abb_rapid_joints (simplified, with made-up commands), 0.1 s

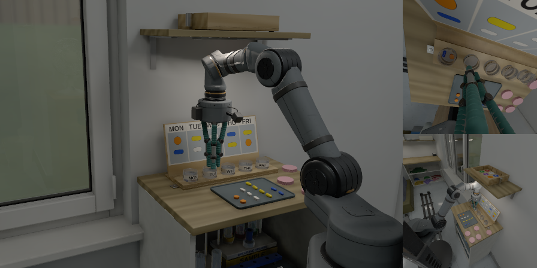R joints 67 -30 30 72 -28 94 -78, 452 -386 863, 0 1 -100, 24 -97 -1, 14. Torso joints 566. Base. Camera 183 742 1253, 26 -93 -25, -96 -27 2
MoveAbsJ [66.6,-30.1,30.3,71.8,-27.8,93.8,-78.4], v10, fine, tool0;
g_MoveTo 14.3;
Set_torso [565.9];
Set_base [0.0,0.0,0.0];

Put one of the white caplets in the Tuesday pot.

MoveAbsJ [64.4,-28.0,33.6,66.8,-28.6,95.4,-79.0], v200, fine, tool0;
g_MoveTo 11.1;
Set_base [0.2,0.1,0.0];
